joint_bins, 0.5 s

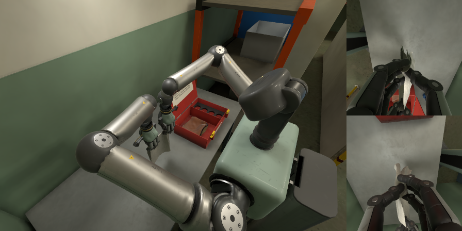R joints 121 22 -113 107 -69 24 -6, 493 -75 310, -1 2 -100, -100 -1 1, 1, tips 0 -8 143, 23 -5 143, 0 11 147, -23 -4 145. L joints 119 20 -111 106 -70 24 -6, 495 61 313, 0 -4 -100, 100 -1 0, 2, tips 0 11 143, 23 2 143, 0 -8 147, -23 3 145. Torso joints 815. Base. Camera 95 406 1016, 43 -59 -69, -81 -58 -1

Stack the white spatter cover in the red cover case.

128 128 128 128 128 128 128 0 128 128 128 128 128 128 128 128 128 128 128 128 128 128 128 128 128 128 128 0 128 128 128 128 128 128 128 128 128 128 128 128 128 123 20 128
